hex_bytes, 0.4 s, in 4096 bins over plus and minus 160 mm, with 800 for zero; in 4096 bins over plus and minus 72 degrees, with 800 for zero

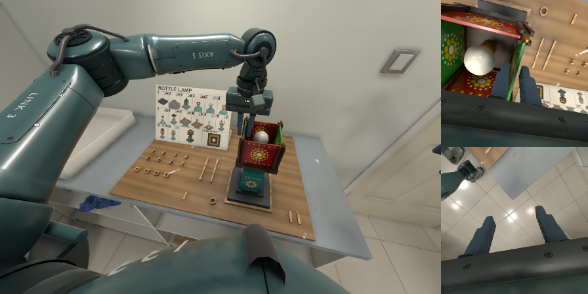R 425 204 184, -1 100 0, 64 0 77, 63. L 71 264 353, -1 100 0, -97 -1 23, 16. Base. Head 12 43. Camera 568, 0 68 73, 100 0 0

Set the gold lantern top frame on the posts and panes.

8008008008008008006E586996C5DC7FE8007E5D9C800800800800800
